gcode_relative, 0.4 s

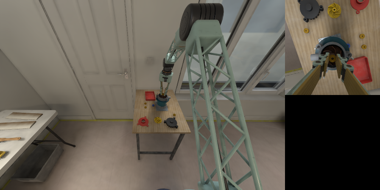R 916 -19 197, 0 0 -100, 38 92 0, 24. Base. Camera 67 210 830, 79 0 -61, 0 -100 0

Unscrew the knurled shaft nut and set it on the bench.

G91 G1 X0.2 Y0.0 Z22.9 A0.0 B0.0 C0.0 S15.2
